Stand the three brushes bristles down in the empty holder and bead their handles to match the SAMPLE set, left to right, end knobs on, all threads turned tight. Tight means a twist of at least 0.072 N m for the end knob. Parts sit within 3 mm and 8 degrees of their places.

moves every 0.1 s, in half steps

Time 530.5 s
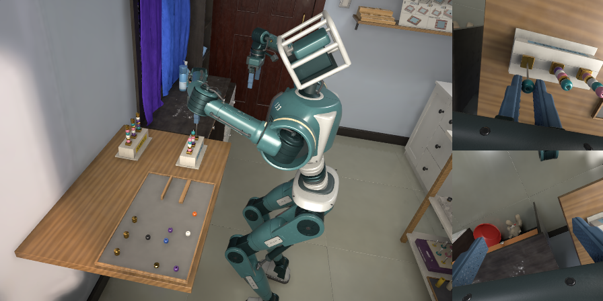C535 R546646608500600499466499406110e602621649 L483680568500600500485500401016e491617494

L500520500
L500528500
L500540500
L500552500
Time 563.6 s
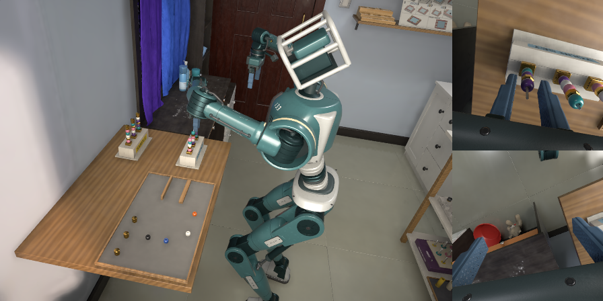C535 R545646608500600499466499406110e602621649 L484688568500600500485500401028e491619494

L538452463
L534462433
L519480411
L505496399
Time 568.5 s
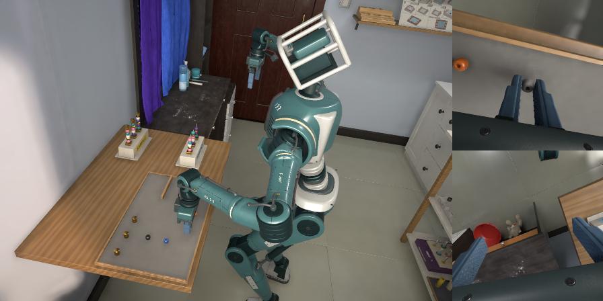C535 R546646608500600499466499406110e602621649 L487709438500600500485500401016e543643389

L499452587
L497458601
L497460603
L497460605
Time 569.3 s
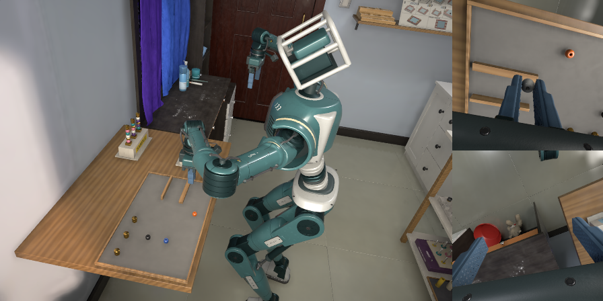C535 R546646608500600499466499406110e602621649 L485690482500600499485499401016e506626411

L497460605e437454591
L497462603500500500500
L497464603
L497468607
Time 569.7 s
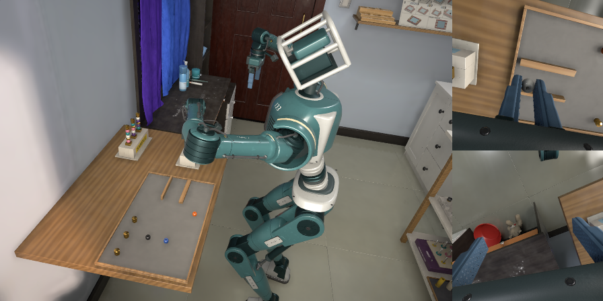C535 R546646608500600499466499406110e601621649 L485682505500600499485499401016e493617431

L498472609
L496478609e475478606
L496484609e483480607
L496488611e489490608
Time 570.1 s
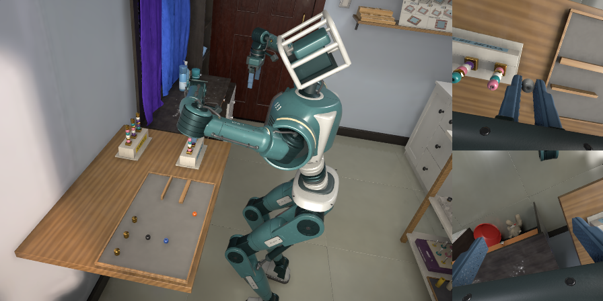C535 R546646608500600499466499406110e602620649 L484677529500600499485499401016e487612455

L496494611e496502609
L496498611e504506608
L498502609e511508605
L496502597
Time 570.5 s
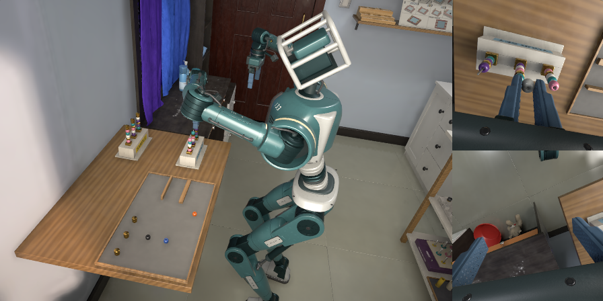C535 R546646608500600499466499406110e602621649 L483676553500600499485499401016e488613479

L496504581
L495504559
L497502539
L497500521
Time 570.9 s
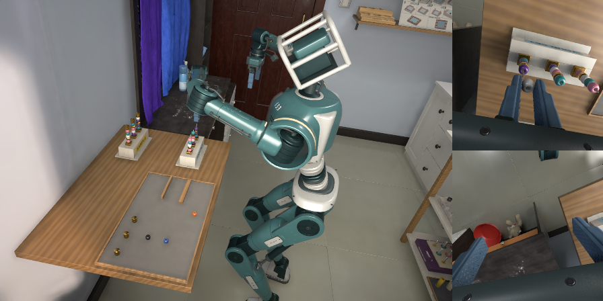C535 R546646608500600499466499406110e602621649 L483676567500600499485500401016e491616493

hold
hold
L500500498
L500502498
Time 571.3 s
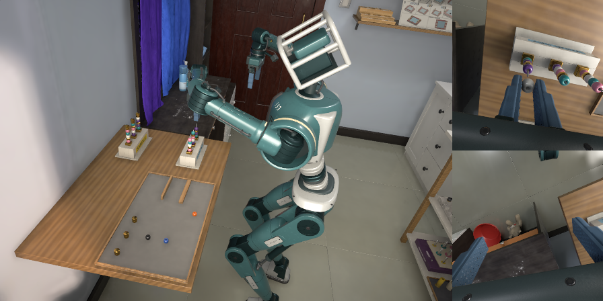C535 R546646608500600499466499406110e602621649 L483676568500600500485500401016e491616494

L500512498
L500522498
L500522500
L500520500
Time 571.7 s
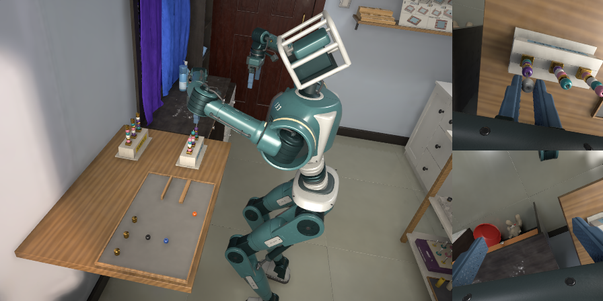C535 R546646608500600499466499406110e602621649 L483680568500600500485500401016e491618494

L500520500
L500522500
L500524500e500504502
L500522500
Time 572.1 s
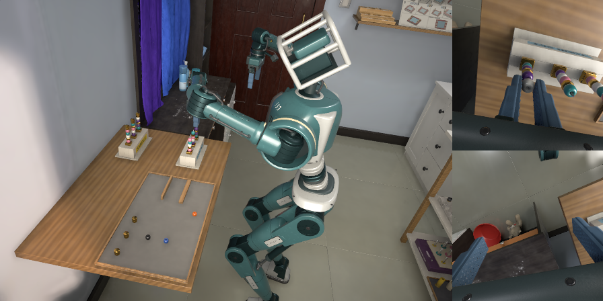C535 R546646608500600499466499406110e602621649 L483685568500600500485500401016e490620494

L500512500
hold
hold
hold
L500500500500500500512
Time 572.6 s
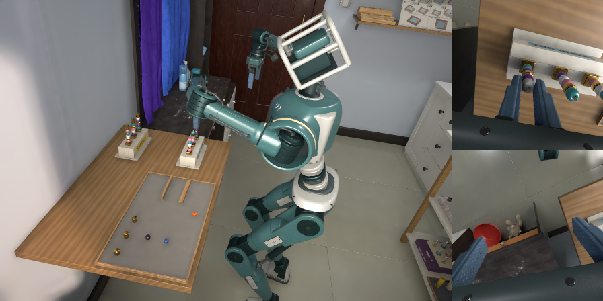C535 R546646608500600499466499406110e602621649 L483686568500600500485500401016e490620494

hold
hold
hold
hold
hold
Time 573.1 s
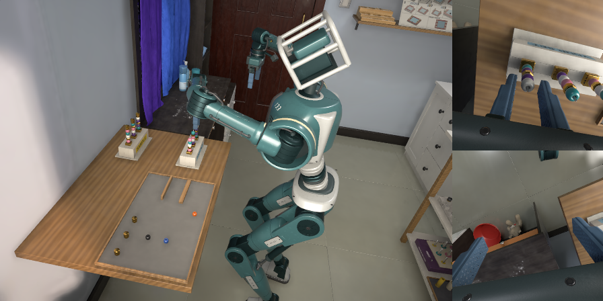C535 R546646608500600499466499406110e602621649 L483686568500600500485500401028e490620494

L500472498
L497446488
L482454454
L469482417
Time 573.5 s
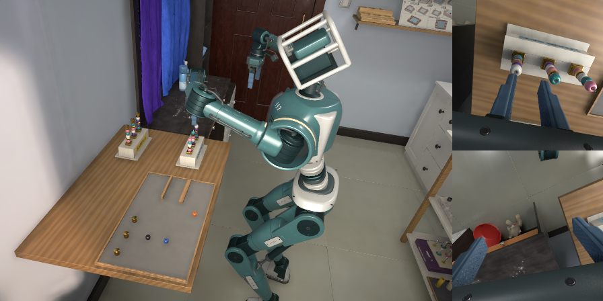C535 R546646608500600499466499406110e602621649 L480678561500600500485500401028e490616489

L461498398e478488402
L463502396e486488401
L463504398
L463506396
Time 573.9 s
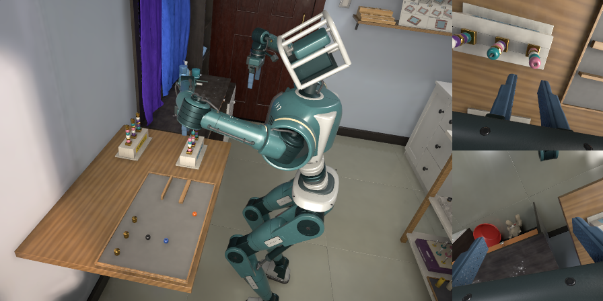C535 R546646608500600499466499406110e602621649 L472679538500600500485500401028e486615468

L461510396
L463516398e507510410
L463522400e512512416
L463526400e516516417
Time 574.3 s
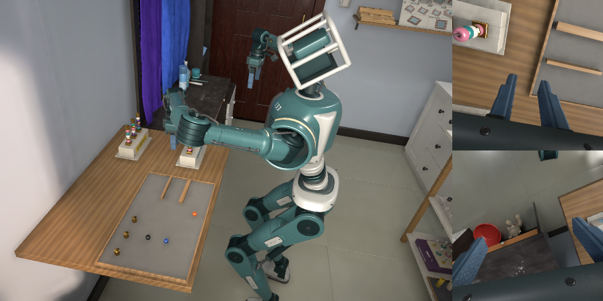C535 R546646608500600499466499406110e602621649 L464683516500600500485500401028e487617447

L465530400e519520423
L463530400e523522425
L463528402e526520430
L463528402e526520438
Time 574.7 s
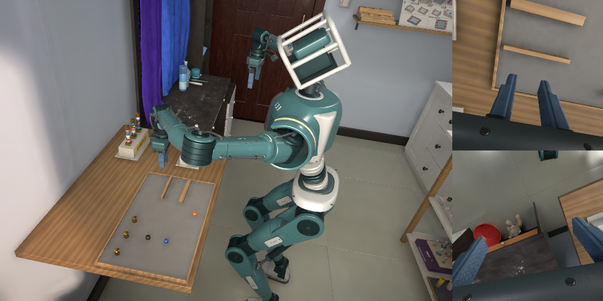C535 R546646608500600499466499406110e602621649 L456689494500600500485500401028e492622431

L463530402500500500500e529518442
L463530400
L463528400
L463532402
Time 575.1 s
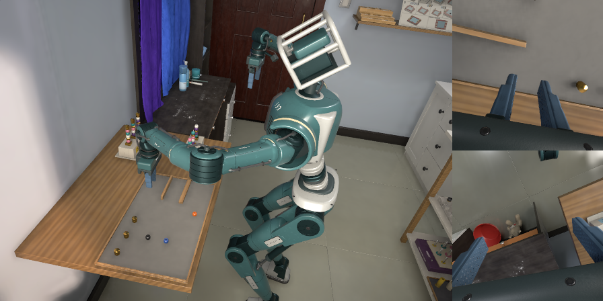C535 R546646608500600499466499406110e602621649 L448696472500600500484500401028e498627419

L464534404
L466536406
L469536417e514512482
L475532433e507506491
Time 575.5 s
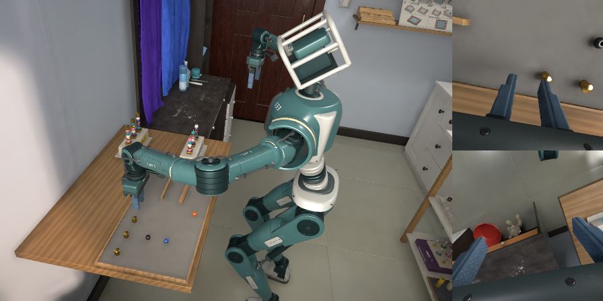C535 R546646608500600499466499406110e602621649 L441703452500600500485500401028e503631413

L482526452
L488518467
L494508483
hold
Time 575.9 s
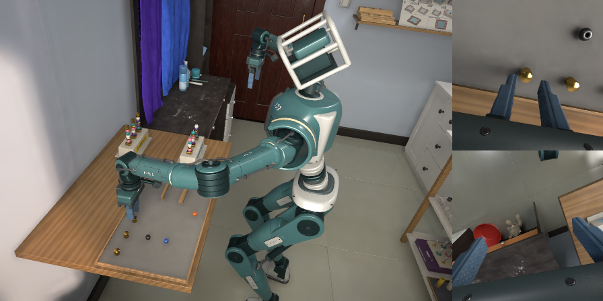C535 R546646608500600499466499406110e602621649 L439707446500600500484500401028e503632412

hold
hold
hold
L500518502
L500534504
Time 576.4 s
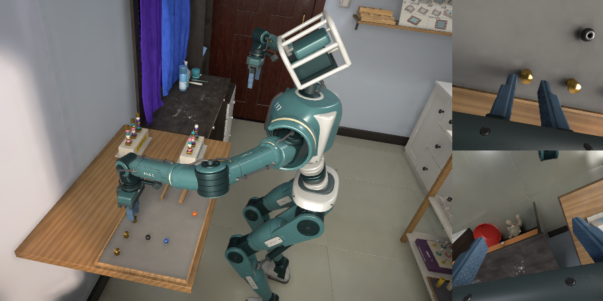C535 R546646608500600499466499406110e602621649 L439709446500600500485500401028e503633413

L500538504
L500530502
L500518500
hold
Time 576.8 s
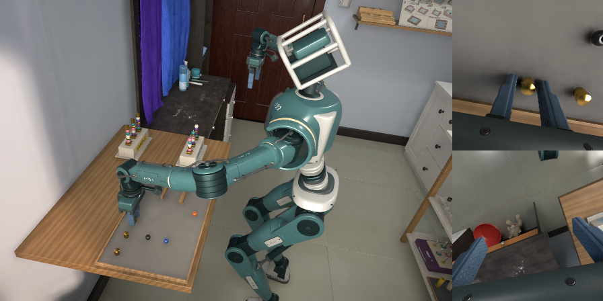C535 R546646608500600499466499406110e602621649 L439715447500600499485499401028e502635414

hold
L500498500502500500484
hold
hold
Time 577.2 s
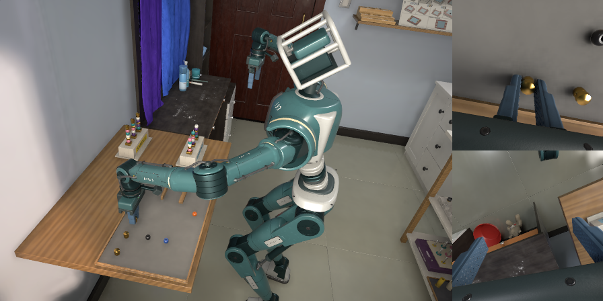C535 R546646608500600499466499406110e602621649 L439714447500600500485500401018e502635414

hold
hold
L500500500500500500494
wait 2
L503474508
L509448521
L519442552
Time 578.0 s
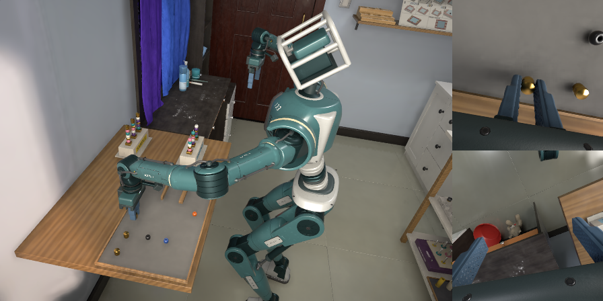C535 R546646608500600499466499406110e602621649 L440709449499600501485501401018e503633413

L530450579498500498500e488478516
L534456594e485474522
L536458596e479476529
L536458594e478476533
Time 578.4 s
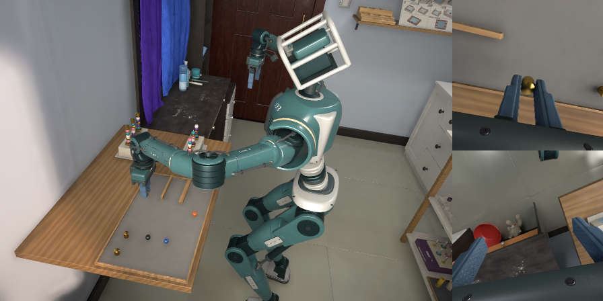C535 R546646608500600499466499406110e602621649 L447699468500600499485499401018e500628417

L534458594
L534460594
L534458596
L536458594500500500500
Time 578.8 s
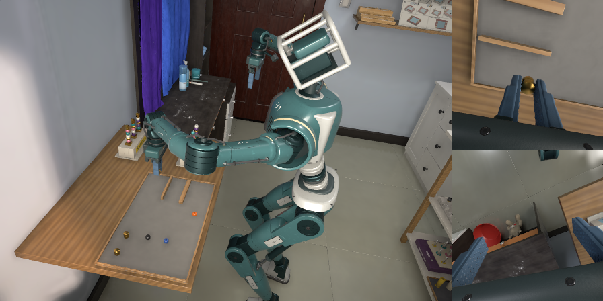C535 R546646608500600499466499406110e602621649 L454689489500600500485500401018e494624426

L536458594e475470562
L534460596e476468569
L534464596e479474571
L535470598e481480575
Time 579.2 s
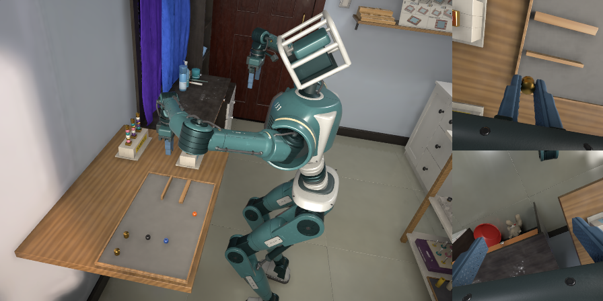C535 R546646608500600499466499406110e602621649 L462681510500600499485499401018e489617441

L535472600e486480578
L537476600e489482586
L537480600e493486588
L537488602e497490591
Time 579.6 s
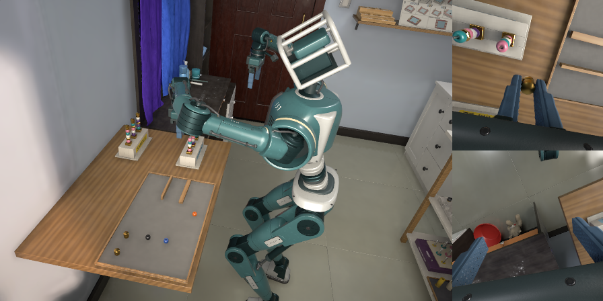C535 R546646608500600499466499406110e602621649 L470675532500600500485500401018e486614459

L537492602
L537496602
L537500600
L531500589
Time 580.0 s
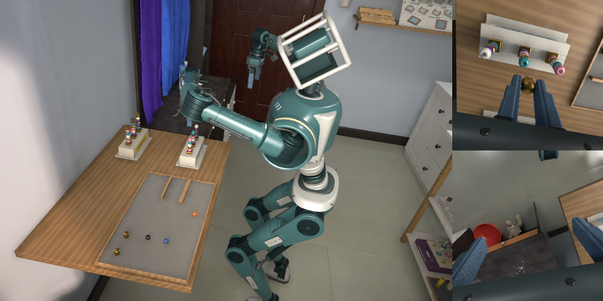C535 R546646608500600499466499406110e602620649 L478674554501600500485500401018e488614481

L526500575e521500572
L519500554
L513500537
L506500517
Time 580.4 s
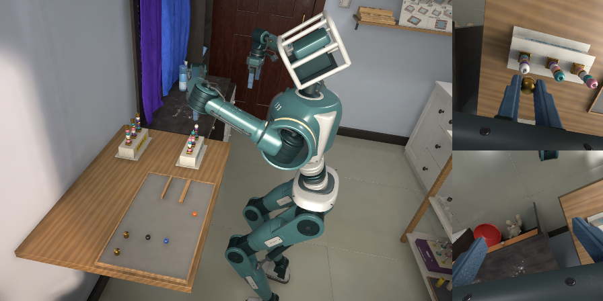C535 R546646608500600499466499406110e602621649 L482674567500600500485500401018e492614493

hold
hold
hold
L500512500
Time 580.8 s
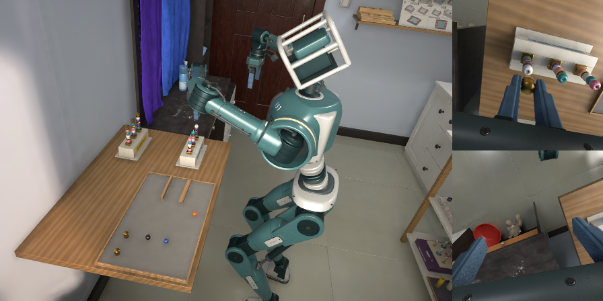C535 R546646608500600499466499406110e602621649 L483674568500600500485500401018e492614493

L500524500
L500526500
L500520500
L500514500
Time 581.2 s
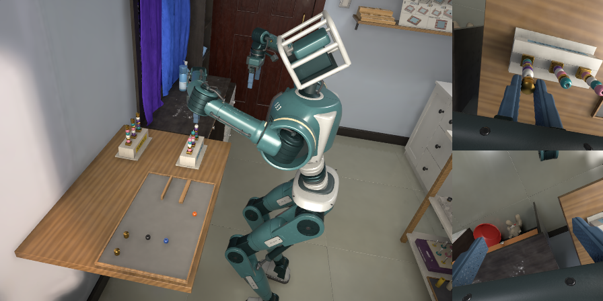C535 R546646608500600499466499406110e602621649 L483679568500600500485500401018e491617494

L500512500
L500512500
L500512500
hold
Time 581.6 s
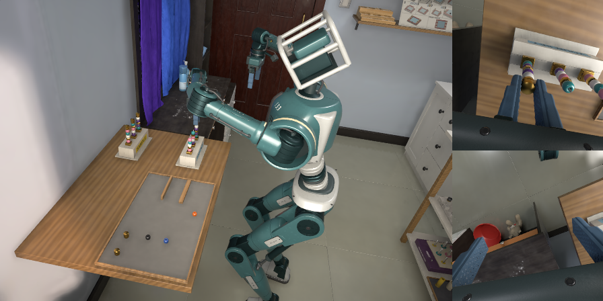C535 R546646608500600499466499406110e602621649 L483682568500600500485500401018e491618494

hold
hold
L500504500500542500500
L500504500500586500500e498508500
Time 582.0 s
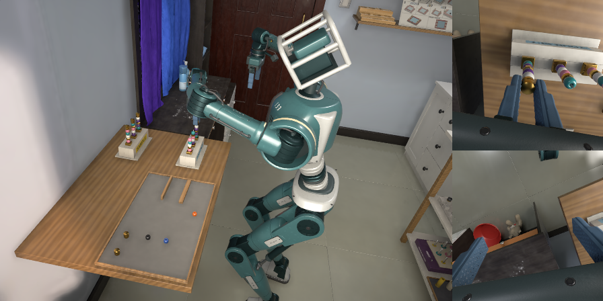C535 R546646608500600499466499406110e602621649 L483682568500600500464500407018e490619494

L500502502500604500500
L500502502500606500500
L500502500500604500500e498508500
L500502500500604500500
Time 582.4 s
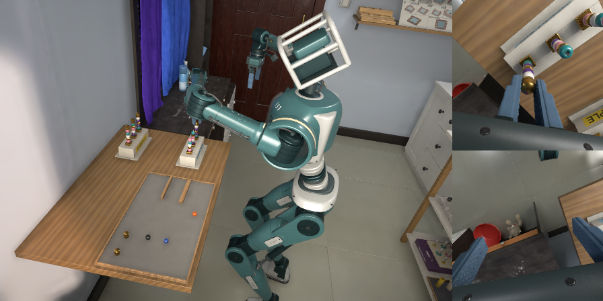C535 R546646608500600499466499406110e602621649 L483682568500600500409500459018e490621493

L500502500500606500500
L500502500500604500500e498510498
L502502500500604500500
L502502500500604500500
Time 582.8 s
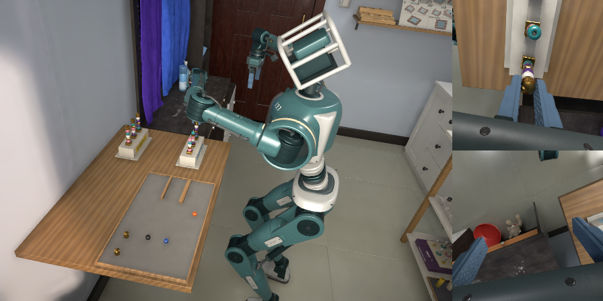C535 R546646608500600499466499406110e602621649 L483682568500600500406499535018e489623493

L500502500500604498500e500504500
L500502500500604498500
L500502500500604500500
L500502500502604500500
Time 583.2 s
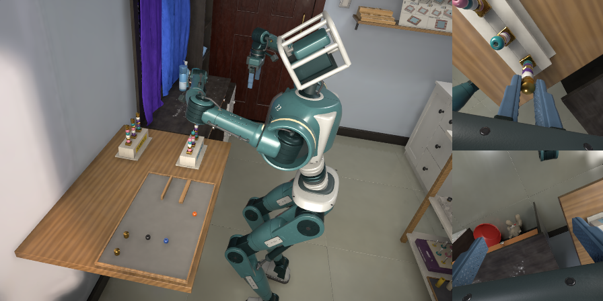C535 R546646608500600499466499406110e602621649 L483682568500600500458500591018e489625493

L500502500502604500500e498504498
L500502500500604500500
L500502500500604500500
L500502500500604498500e500506498
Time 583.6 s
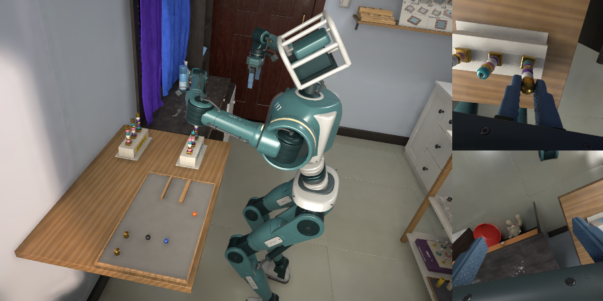C535 R546646608500600499466499406110e602621649 L483682568500600500535500594018e489627493

L500502500502604498500
L500502500502604500500
L500502500502604500500e498508500
L500502500500596500500
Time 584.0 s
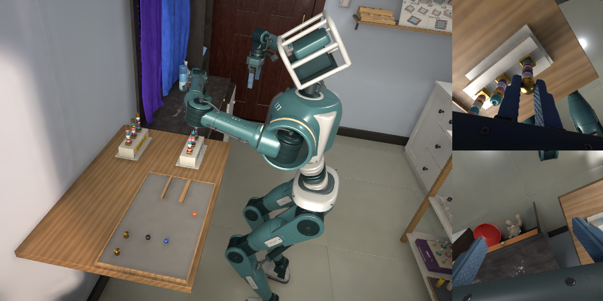C535 R546646608500600499466499406110e602621649 L483682568500600500590500543018e489628493

L500502500500560500500
hold
hold
hold
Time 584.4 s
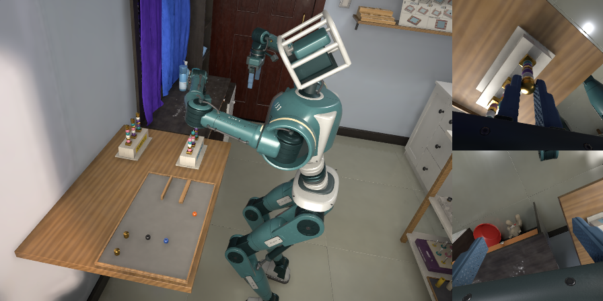C535 R546646608500600499466499406110e602621649 L483682568500600500596500527018e488628493

L500502500500500500510
L500502500500500500507
hold
hold
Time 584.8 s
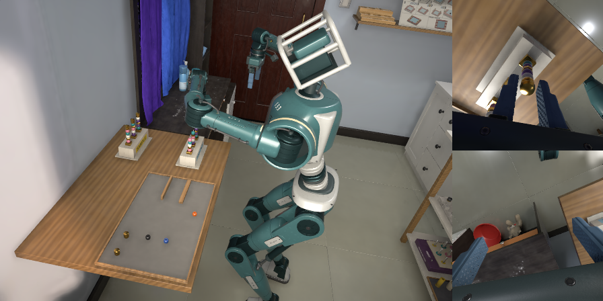C535 R546646608500600499466499406110e602621649 L483682568500600500596500526025e488629493

L500498500500476500500
L500500500500436500500e500494500
L500500500500406500500
L500500500500396500500e502488498
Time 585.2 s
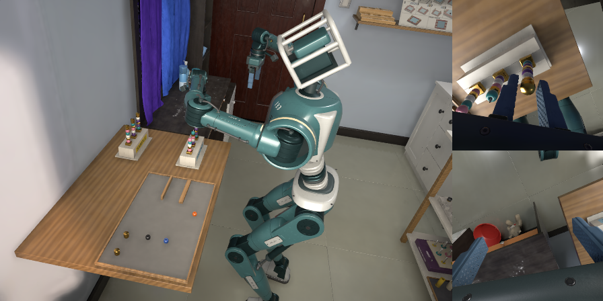C535 R546646608500600499466499406110e602620649 L483682568500600500571500570025e488628493

L500500500500396500500
L500498500498396500500
L500498500498396500500
L500500500500396500500e500492500
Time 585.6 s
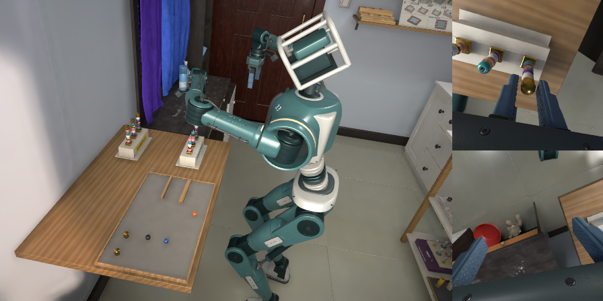C535 R546646608500600499466499406110e601621649 L483682568500600500501500600025e489627493

L500502500500396500500
L500500500498396500500
L500500500498396500500e502492502
L500500500500396502500
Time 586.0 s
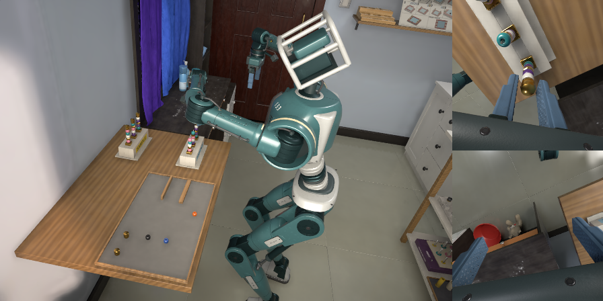C535 R546646608500600499466499406110e602621649 L483682568500600500430500571025e489625493

L500500500500398502500e502488500
L500500500500396500500
L500500500500396500500
L500500500498396500500e504486503
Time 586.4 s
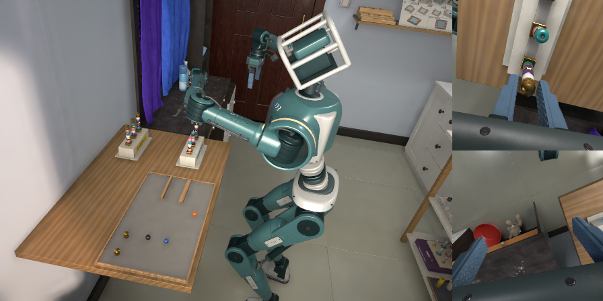C535 R546646608500600499466499406110e602621649 L483682567500600500400500502025e489623493

L500500500498396500500
L500500500500396500500
L500500500500396500500
L500500500500396500500e504484500
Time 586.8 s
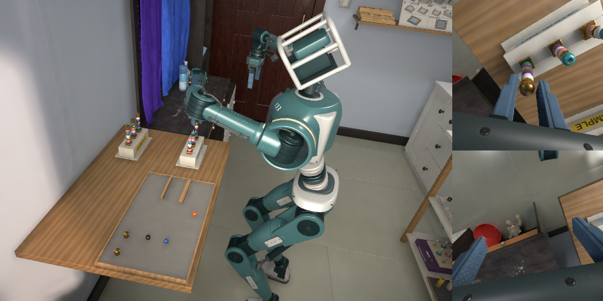C535 R546646608500600499466499406110e602621649 L483682568500600500428500430025e490621493

L500500500500396500500
L500500500498396500500
L500500500498396500500
L500500500500396502500e504484501
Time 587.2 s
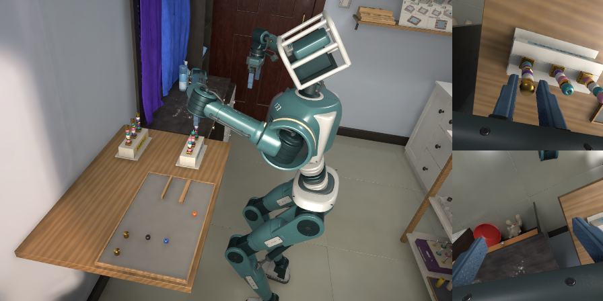C535 R546646608500600499466499406110e602621649 L483682568500600500498500400025e491619494

L500500500500398502500
L500500500500396500500
L500500500500396500500e506484503
L500500498498396500500
